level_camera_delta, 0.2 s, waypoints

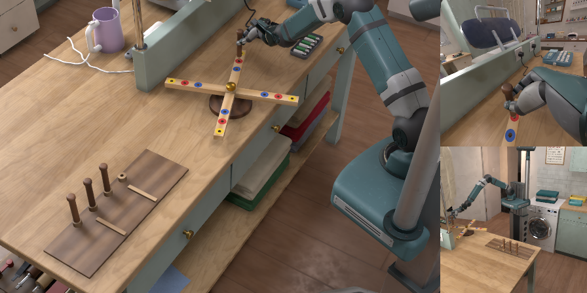R 76 1199 1695, -72 67 20, 26 0 96, 4, tips 15 33 124, 16 60 126, 7 45 63. Camera 1358, 0 71 71, 100 -1 0

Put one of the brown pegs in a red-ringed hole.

R504501503500501500496t502519493i503481493m500500500
